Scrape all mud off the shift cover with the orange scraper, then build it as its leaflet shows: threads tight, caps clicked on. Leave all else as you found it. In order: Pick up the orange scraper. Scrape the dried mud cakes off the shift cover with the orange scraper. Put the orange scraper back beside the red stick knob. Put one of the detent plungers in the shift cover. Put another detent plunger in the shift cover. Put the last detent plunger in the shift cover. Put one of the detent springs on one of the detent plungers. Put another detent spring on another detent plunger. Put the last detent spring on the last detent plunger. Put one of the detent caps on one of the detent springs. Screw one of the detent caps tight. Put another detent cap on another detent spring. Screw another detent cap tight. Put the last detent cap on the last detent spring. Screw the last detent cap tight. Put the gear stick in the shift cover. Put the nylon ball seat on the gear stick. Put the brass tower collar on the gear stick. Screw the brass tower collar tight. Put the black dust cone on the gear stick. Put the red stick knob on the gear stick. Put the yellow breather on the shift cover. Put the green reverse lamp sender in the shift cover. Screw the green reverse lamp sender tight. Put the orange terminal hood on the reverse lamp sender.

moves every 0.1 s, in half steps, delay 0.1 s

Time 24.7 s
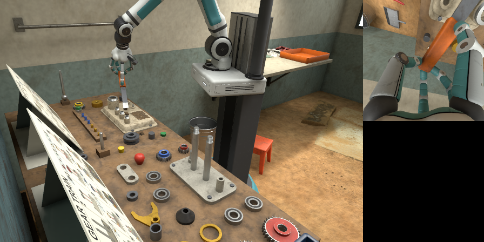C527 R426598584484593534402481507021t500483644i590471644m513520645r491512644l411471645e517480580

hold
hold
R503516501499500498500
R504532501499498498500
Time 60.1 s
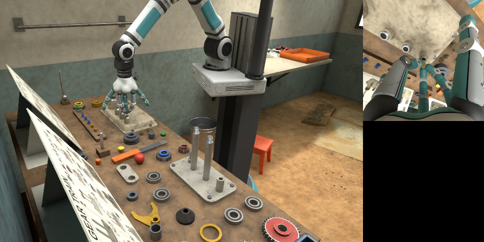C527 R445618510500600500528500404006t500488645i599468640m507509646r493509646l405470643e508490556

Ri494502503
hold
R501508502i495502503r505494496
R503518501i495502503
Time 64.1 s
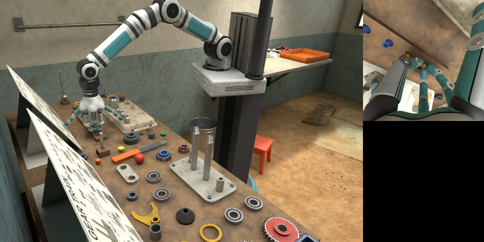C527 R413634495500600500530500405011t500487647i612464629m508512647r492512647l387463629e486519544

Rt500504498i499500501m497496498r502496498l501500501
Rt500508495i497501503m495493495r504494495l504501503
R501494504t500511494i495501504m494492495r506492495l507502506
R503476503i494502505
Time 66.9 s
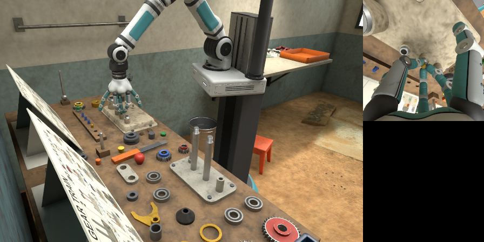C527 R437623520500600500532500405010t500487646i589471645m508511647r492511646l410471645e503492559

Rt500493500i508497496m504505500r496506500l492497496
Ri513496492m504505500l487496492
R501496502t500499500i513496492m501501500r499501500l483494488
R495484498t500498500i513496491m501502500r499502500l486495489
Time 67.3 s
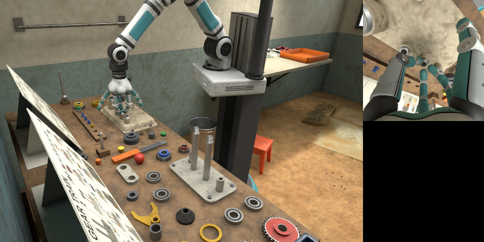C527 R437623520500600500532500405022t500481646i597468641m511515646r489515646l401468640e503492559

R485472493i509497494m501501500l490496492
R459474478i507498495
R434484464i506498496r499501501l496499497
R421496456i505498496
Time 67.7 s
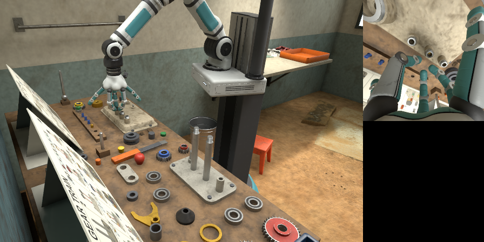C527 R430618516500600500532500405024t500480646i608465633m512516646r489516646l389464631e502493558

R417506455
R422522459498502501500
R432536462
R453542474
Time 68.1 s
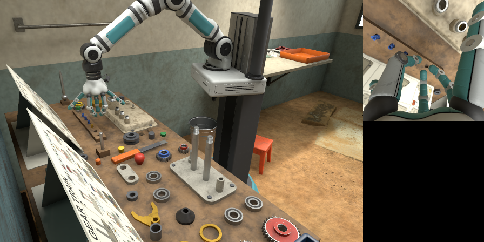C527 R412622506501600500531500405025t500480646i613463629m512517646r488517647l387463629e490507552

R476542487
R493526498
R501508502
R503498503500500500500
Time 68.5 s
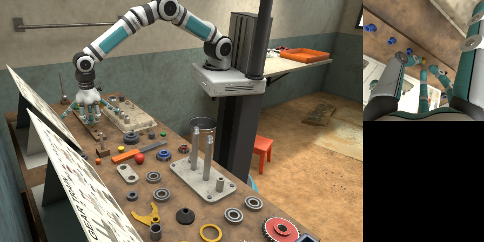C527 R407629503500600500531500405025t500480646i613463629m512517646r488517647l387463629e484517548

hold
R501498502
hold
R501504502
R501512502
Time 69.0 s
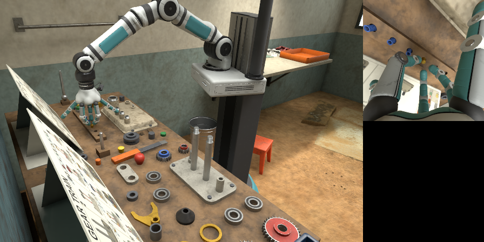C527 R407630503500600500531500405025t500480646i613463629m512517646r488517647l387463629e484517548

R501518502
R503518501m499499500r501498500
R503510501t500504501m497496500r503496500
Rr503495499
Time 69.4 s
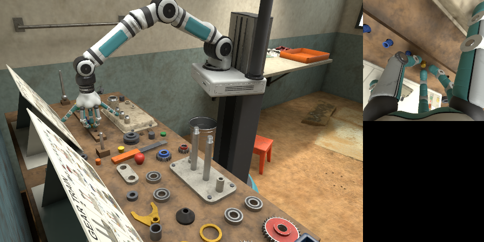C527 R407634503501600500531500405024t500480646i613463629m512516646r488516647l387463629e483519548

R501498504t500504500m497496500r503495499
Rt500506500m497496500r503495500
Rt500506500m497496500r503496500
Rt500505500m497496500r503497500
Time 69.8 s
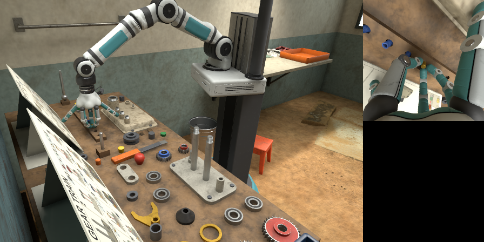C527 R407634503500600500531500405012t500486647i613463629m508512647r492511647l387463629e483519548

Rt500503498m498497498r502497498
Rt500506495i498501502m496495496r504495496l503501502
R501496502t500510493i494502505m494492494r506492494l506502505
R501478504i493503506l506502505
R505454507i494502505l506502505
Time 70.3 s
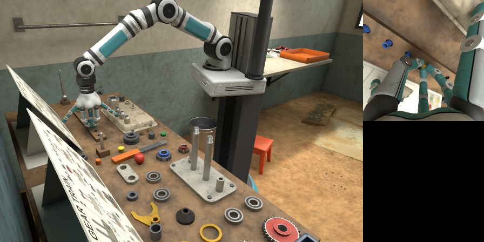C527 R407634503500600500531500405007t500488646i612464630m507509646r493509646l389464631e483519548

R521438524i494502505l506502505
R539434546500502500500i494502505l506502505
R552442564i494502504l506502504
R560460576500502500500l506502504
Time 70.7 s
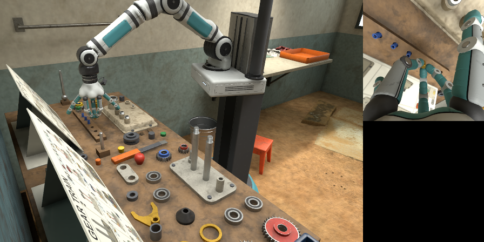C527 R412622508500600500531500405006t500488646i603467637m507509646r493509646l397466637e489508552

R564478581l506502504
R561490578502502499500i496501503l507502504
R549502561i494502503
R536510543t500509495i495501503
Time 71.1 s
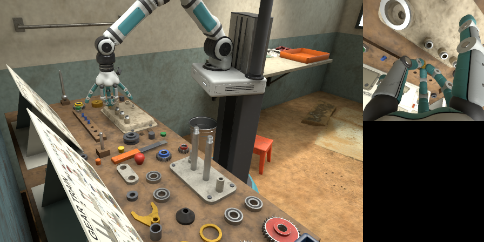C527 R423617523500600499530500404006t500488646i599468640m507509646r493509646l403468641e499494562

R519508523i499500500l503501501
R505502509i498501501l503501501
hold
hold
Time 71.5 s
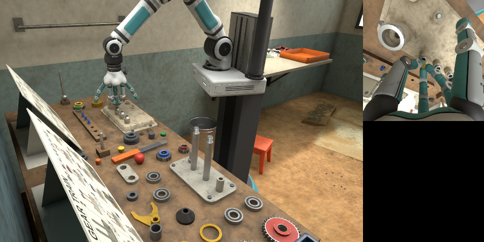C527 R430618531500600500529500404006t500488646i594469643m507509646r493509646l409470644e502491564

hold
hold
R503508501i498500501l501500501
R503516501
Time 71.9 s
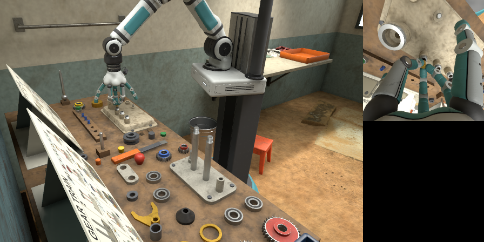C527 R430618531500600500529500404006t500488646i592470644m507509646r493509646l410471645e502492564

R501520502
R501516502t500507496m496495496r504495496
R501508502t500502499i501500500m499498499r501498499
Rt500499500m500501500r500501500l499500499
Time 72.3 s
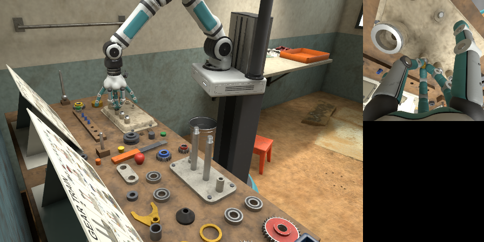C527 R430623530500600500529500404007t500488646i591470645m507509646r493509646l411471645e500493563

Rr500501500
Rt500499500m500501500r500501500
Rm501501500r499501500
Rt500497500m502502500r498502500
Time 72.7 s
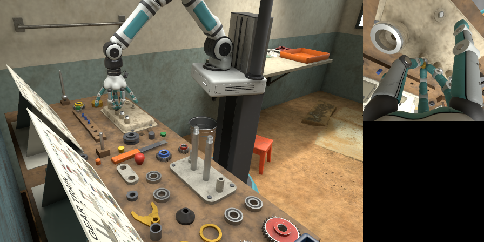C527 R430623530500600500529500404010t500486646i592470645m508511646r492510646l410471645e500493563

Rt500493500i507498496m504506500r496506500l492498496
Rt500494500i512496492r496506500l485495491
Ri512496492l484495490
Rt500498500i508497494l486495490
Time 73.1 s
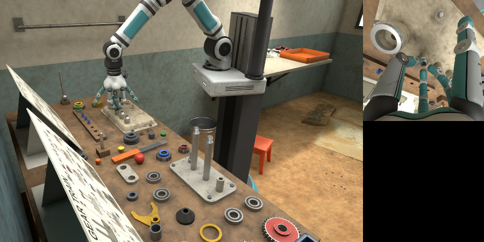C527 R430623530500600500529500404022t500480646i599468640m511515646r489515646l401468640e500493563

Ri508497494m501501500l490497492
Ri506498494
R498494501i507498493l496499496
R492480496498502501500i506498495l498499498
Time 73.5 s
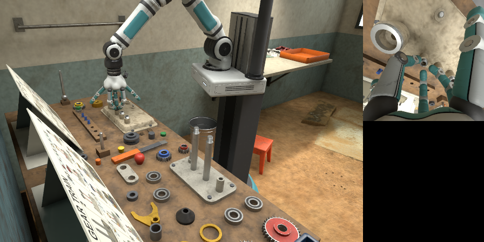C527 R429623530500600500529500404025t500479646i608465633m512517646r488516646l389464631e500493563

R478472484498504501500
R453476470500508500500
R432486456500512500500
R422498451500514500500
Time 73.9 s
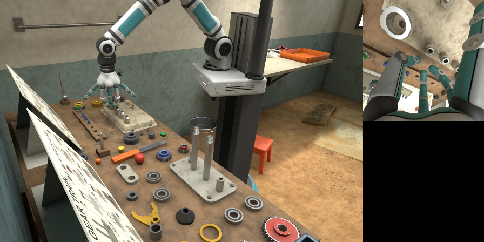C527 R422618525500600500525500403025t500479646i613463629m512517646r488516646l387463629e498495562

R422510451500512500500
R427526454498512501500
R443538463498512501500
R465544478499508503500
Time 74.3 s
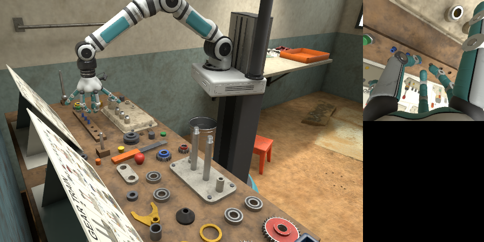C527 R405622514501600500515500401025t500479646i613463629m512517646r488516646l387463629e486509555

R484536491499506503500
R497518499
hold
hold
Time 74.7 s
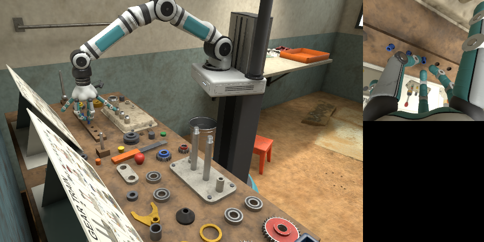C527 R401629512500600500511500401025t500479646i613463629m512517646r488516646l387463629e482517552

hold
R501506502
R501516502
R503520501
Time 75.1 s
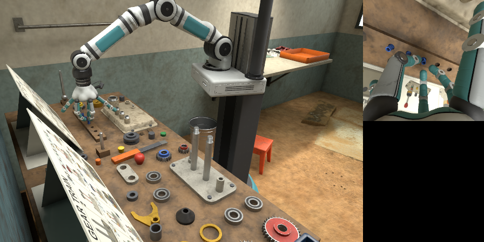C527 R401630512500600500511500401025t500479646i613463629m512517646r488516646l387463629e481518552

R503518501t500501500m499499500r501499500
R501510502t500504500m497496500r503497500
R501502504
Rt500504500m497496500r503496500
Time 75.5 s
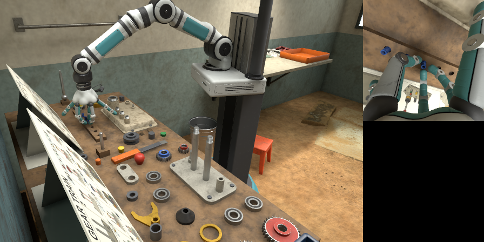C527 R401634512500600500511500401021t500481646i613463629m511515647r489515646l387463629e480520552

Rt500504500m497496500r503496500
Rt500504500m497496500r503496500
Rt500504500m497496500r503496500
Rt500504500
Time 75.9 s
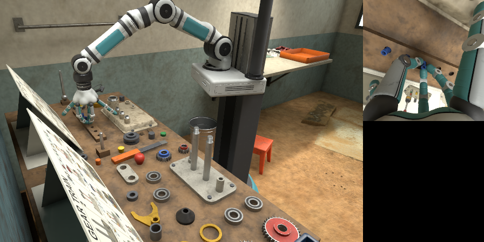C527 R401634512500600500511500401011t500486646i613463629m508511647r492511647l387463629e480520552

Rt500502499i499500501m498498499r502498499
R501494502t500505496i497501503m496495496r504495496l504501504
R503478501t500509494i494502505m494492494r506492494l506502505
R507458502i493503506l506502505
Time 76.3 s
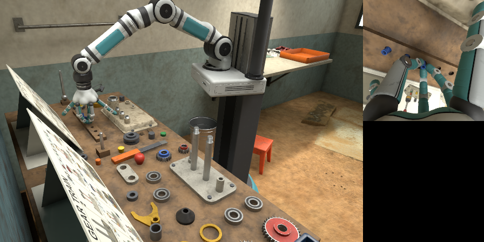C527 R401633512500600500511500401007t500488646i612463630m507509646r493509646l388464630e481520552

R530442500i494502505l506502505
R557438499500498500500i494502505l506502505
R578448498i494502505l506502505
R590462498502498499500i494502504l506502504
